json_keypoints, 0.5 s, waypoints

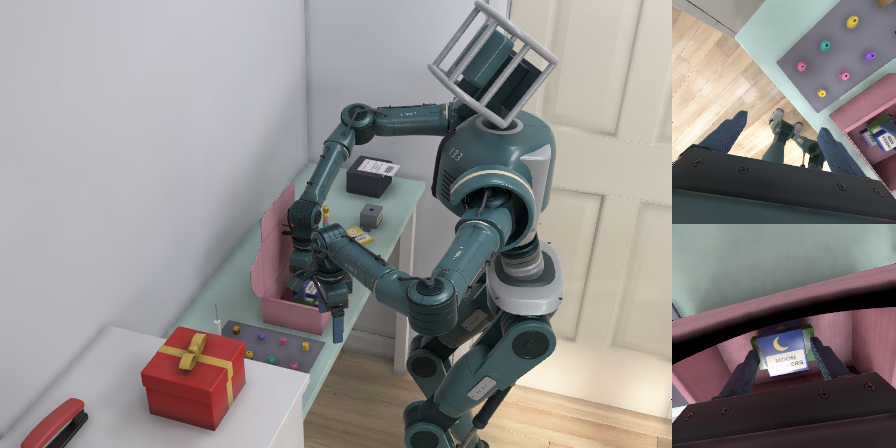R 457 58 45, -1 0 -100, -23 -97 0, 71. L 370 300 132, 0 0 -100, 40 -92 0, 98. Base. Camera 203 1651 1222, 10 -85 -53, -99 -11 0
{"right": {"points": [457.6, 58.4, 164.9, 467.1, 102.5, 44.7, 446.4, 13.8, 45.1]}, "left": {"points": [370.4, 299.5, 252.4, 393.5, 245.7, 132.3, 346.9, 353.8, 132.6]}, "base": [0.0, 0.0, 0.000]}

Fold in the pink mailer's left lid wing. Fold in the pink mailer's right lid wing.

{"right": {"points": [440.8, 36.7, 218.7, 444.3, 67.2, 99.6, 438.8, 13.4, 98.0]}, "left": {"points": [411.7, 290.3, 283.4, 408.0, 247.5, 167.8, 407.7, 303.5, 160.9]}, "base": [0.1, 0.1, 0.000]}
